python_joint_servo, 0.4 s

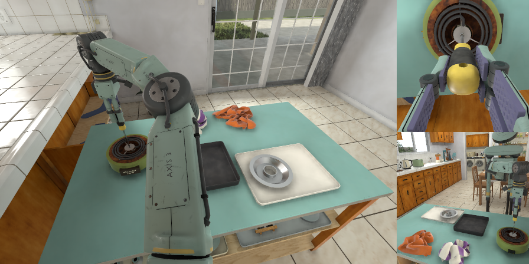R joints 23 112 -101 53 -65 95 133, 877 40 252, 0 0 -100, -97 25 0, 31. Torso joints 608. Base. Head -22 40. Camera 235 -32 643, 71 -29 -64, -37 -93 0
arm.servo_j([0.409, 1.963, -1.770, 0.925, -1.141, 1.656, 2.317])
arm.gripper.move(0.031)
torso.move(0.608)
base.move(0.000, 0.000, 0.000)
head.move(-0.383, 0.698)

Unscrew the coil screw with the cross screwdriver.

arm.servo_j([0.411, 1.933, -1.732, 0.925, -1.186, 1.670, 1.807])
arm.gripper.move(0.000)
